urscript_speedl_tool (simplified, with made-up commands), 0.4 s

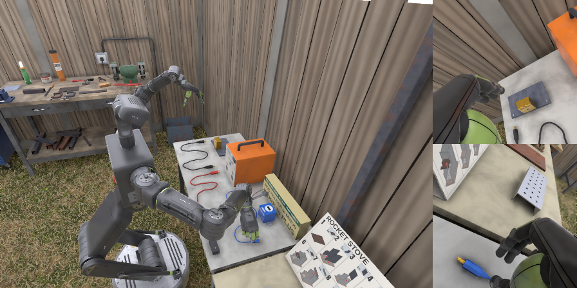R 198 977 677, 9 100 2, 17 1 -99, 24, tips 15 27 124, 24 67 126, 6 66 125, -10 40 66, -22 39 60. L -124 599 1317, 0 100 0, -89 0 -47, 96, tips 15 12 123, 21 -106 124, 4 -106 125, -13 -107 122, -28 -104 102. Base. Camera 1047, 2 56 83, 100 -3 0

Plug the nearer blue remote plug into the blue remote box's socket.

right: speedl(in_tool([0.036, -0.002, 0.064, -0.01, 0.00, 0.11]), a=5)
right: rq_move(190)
right: set_thumb([0.000, 0.000, 0.000])
right: set_index([0.000, 0.000, 0.000])
right: set_middle([0.000, 0.000, 0.000])
right: set_ring([0.000, 0.000, 0.000])
right: set_little([0.000, 0.000, 0.000])
left: speedl(in_tool([0.000, 0.000, 0.000, 0.00, 0.00, 0.00]), a=5)
left: rq_move(0)
left: set_thumb([0.000, 0.000, 0.000])
left: set_index([0.000, 0.000, 0.000])
left: set_middle([0.000, 0.000, 0.000])
left: set_ring([0.000, 0.000, 0.000])
left: set_little([0.000, 0.000, 0.000])
set_base([0.000, 0.000, 0.000])
